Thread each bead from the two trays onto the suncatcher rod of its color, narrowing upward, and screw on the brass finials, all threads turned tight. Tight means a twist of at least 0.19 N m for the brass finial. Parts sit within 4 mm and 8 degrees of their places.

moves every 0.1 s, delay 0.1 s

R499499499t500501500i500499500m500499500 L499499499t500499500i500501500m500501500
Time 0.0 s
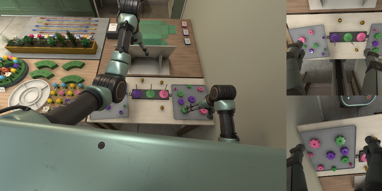C564 R580671306500600500401500512126t500425646i512574647m488574647e577625228 L486627376500600500599500488126t500575645i512426647m488426647e467595303

R502502501501502500500t500509500i500491500m500491500 L496503498500503500500t500495500i500505500m500505500
R508506503502506500500t500512500i500488500m500488500 L492509498500508500500i500505500m500505500
R516514506505512499500t500511499i500489499m500489499 L486518495500517500500t500495500i500505500m500505500
R524522511507518498500t500508499i500490499m500490499 L479524492499528500500t500496500i500504500m500504500
R530529514509523497500t500506500i500489500m500489500 L474527488499538500500t500496500i500504500m500504500
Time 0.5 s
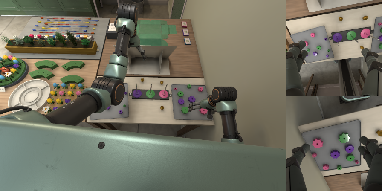C564 R585675309501600505403500524106t500438646i512560647m488560647e580624227 L482633375500600500596500470120t500569646i512432647m488432647e465598302

R533532515510525496500t500506500i500488500m500488500 L473526485499544500500
R533535515510526495500t500506500i500495500m500495500 L472525482499547501500t500497501i500503501m500503501
R532535515509526494500t500507500i500495500m500495500 L472522481499547501500t500487503i500511502m500511502
R527534513508524493500t500508500 L471520480499548502500t500498500i500502500m500502500
R521528511506520494500t500501500i500495500m500495500 L472518479499547502500t500492501i500507501m500507501
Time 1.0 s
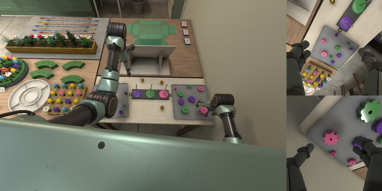C564 R603694317515598517424500565084t500448646i512549647m488549647e583623229 L467646367498600499543500410102t500560648i512441648m488441648e457609293

R514521508505514495500t500513500i500485499m500485499 L472516478500546502500t500506498i500494499m500494499
R509515505503509497500t500501500i500499500m500499500 L471515476500547502500i500495499m500495499
R504508502502505498500t500513499i500493500m500493500 L470514474500547502500
R501502500t500497499i500507500m500507500 L470513474500547503500t500503499
Rt500496500 L469512473501547503500
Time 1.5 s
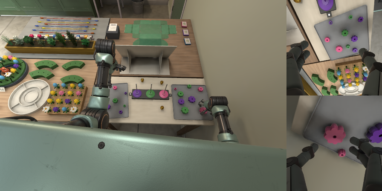C564 R610703321524595519438500579065t500458645i512540647m488540647e580624235 L452655355494600503460500408111t500564646i512437647m488437647e448619279

Ri500506500m500506500 L470511474501544502500
L472509476501539502500
L477506480502532501500
L483504485501524501500
L489502490500516500500
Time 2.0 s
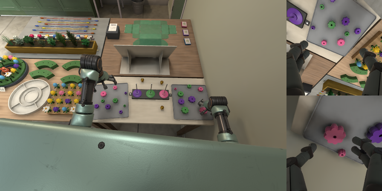C564 R610703321524595519438500579077t500452646i512546647m488546647e580624235 L438660344495599510410500457112t500565645i512436647m488436647e432625264

L495501494500509500500
hold
hold
hold
hold
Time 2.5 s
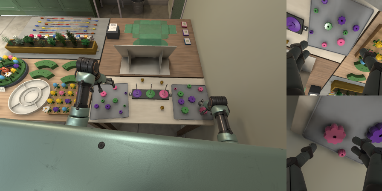C564 R610703321524595519438500579077t500452646i512546647m488546647e580624235 L436660342496599511405500467112t500565645i512436647m488436647e427626260

L499499499
R500498498 L499499498
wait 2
R500500499t500501500i500499500m500499500
R500508499t500505500i500495500m500495500 L499499499
R499516499
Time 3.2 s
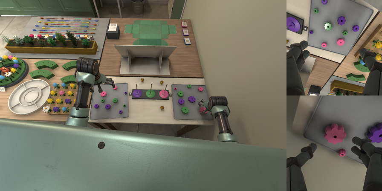C564 R610703321524595519438500579077t500452646i512546647m488546647e580624235 L436660342496599511406500467112t500565645i512436647m488436647e427626260

R499518499
R499515499t500502500i500498500m500498500
R499511499t500509499i500493500m500493500 L500499499
R499506499t500502500i500498500m500498500
R500502499t500499500i500501500m500501500
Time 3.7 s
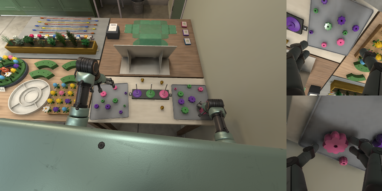C564 R610711320524595519438500579064t500459646i512540647m488540647e578624238 L436660342496599511406500467112t500565645i512436647m488436647e427626260

hold
Ri500503500
Ri500503500
Rt500504500i500497501m500496500
R500499499t500505500i500495501m500495500
R500498499t500505500m500495500
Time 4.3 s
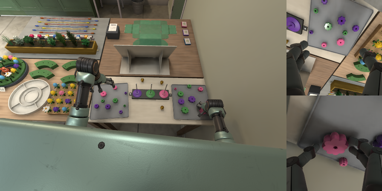C564 R610712321524595519438500579062t500460646i512539646m488539647e578624239 L436660342496599511406500467112t500565645i512436647m488436647e427626260

Rt500505500i500495500m500495500
Rt500505500i500495500m500495500
R500498498t500505500i500495500m500495500
Rt500499500i500499500m500495500
Rt500499500m500499500
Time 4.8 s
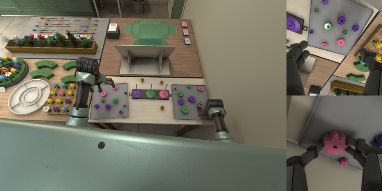C564 R610711320524595519438500579051t500465646i512534647m488532647e578624238 L436660342496599511406500467112t500565645i512436647m488436647e427626260

Rt500505499i500496499m500498500
Rt500511498i500493499m500496499
Rt500514497i500491498m500493498
Rm500492498
R500497500i500490498m500492498
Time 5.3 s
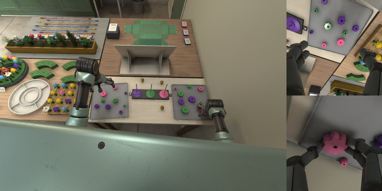C564 R610711320524595519438500579049t500467645i512534647m488531646e578624238 L436660342496599511406500467112t500565645i512436647m488436647e427626260

R500492499
R499486499
R495478499500498500500
R491469500500495500500
R487459501500492500500
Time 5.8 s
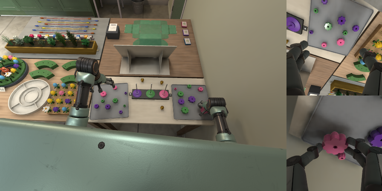C564 R609704321524595519437500577048t500467645i512534647m488531646e579624235 L436660341496599511406500467112t500565645i512436647m488436647e426626260

R484451501500490500500
R482446502500489500500
R481447502500489501500
R481449502499490501500
R483454501499491500500
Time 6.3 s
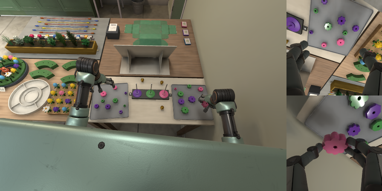C564 R600678322519595524423500564048t500467645i512534647m488531646e582623229 L436660342496599511406500467112t500565645i512436647m488436647e427626260

R485460502500492500500
R487469501500493500500
R491479500500495500500
R495487500
R498493500500499500500
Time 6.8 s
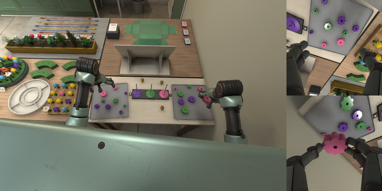C564 R593661323516595525416500554048t500467645i512534647m488531646e583623230 L436660342496599511406500467112t500565645i512436647m488436647e427626260

R499497500
hold
hold
B500501501
B499509508
B496522522
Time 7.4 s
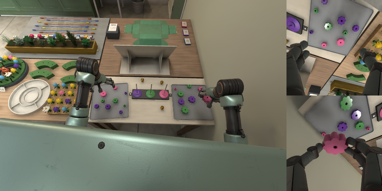C564 R592660323516595525416500554048t500467645i512534647m488531646e582623231 L436660342496599511406500467112t500565645i512436647m488436647e426626260

B493538537
B491550548
B489556554
B489555553
B490549548
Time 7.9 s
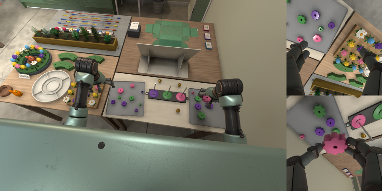C564 R592660323516595525416500554048t500467645i512534647m488531646e581624230 L435660341496599511406499467112t500565645i512436647m488436647e425625259

B493539539
B495524525
B498509510
hold
hold
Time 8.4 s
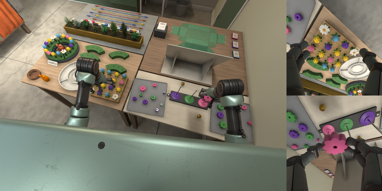C564 R594660323517595525416501554048t500467645i512534647m488531646e586623231 L438660342497599511406500467112t500565645i512436647m488436647e430626260

hold
hold
hold
hold
hold
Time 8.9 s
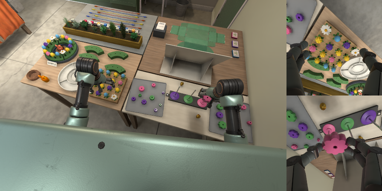C564 R592660323516595525416500554048t500467645i512534647m488531646e582623231 L436660341496599511406500467112t500565645i512436647m488436647e427626260

hold
hold
R500500499 L500500499
R499504499e500506501 L499505499e500506500
R499512498e500514501 L499513498e500514501
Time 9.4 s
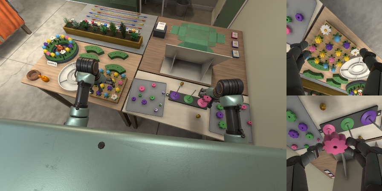C564 R592660323516595525416500554048t500467645i512534647m488531646e582623231 L436660342496599511406500467112t500565645i512436647m488436647e426626260

R499520499e499520500 L499520498e501520500
R500524499e498522500 L500524499e501521500
R500524499e498522500 L500524500e501521500
R500520499e500521501 L500520500e500521501
R500512499e502519502 L500513499e500519502
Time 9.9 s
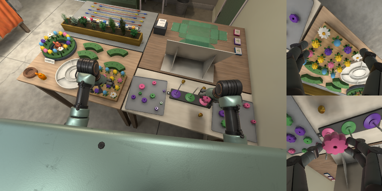C564 R593662323516595525416500554048t500467645i512534647m488531646e582623231 L436662341496599511406500467112t500565645i512436647m488436647e427626260

hold
hold
hold
hold
hold
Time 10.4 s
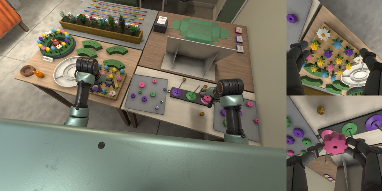C564 R593660323516595526416500554048t500467645i512534647m488531646e583623231 L436660342496599511406500467112t500565645i512436647m488436647e427626260

R505494503
R512488508
R521481515
R529478520
R532484522500499500500
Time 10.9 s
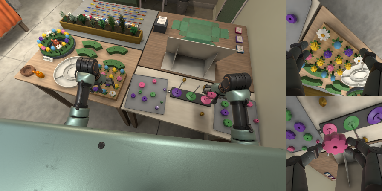C564 R599654328516595526416500554048t500467645i512534647m488531646e588621235 L436660342496599511406500467112t500565645i512436647m488436647e427626260

R529495519
R521502513
R512505507
R504504503
hold
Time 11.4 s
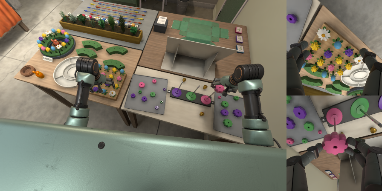C564 R611654336516595525415500553048t500467645i512534647m488531646e597616243 L436660341496599511406500467112t500565645i512436647m488436647e426626260

L499499499
hold
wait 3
R498499499
hold
hold
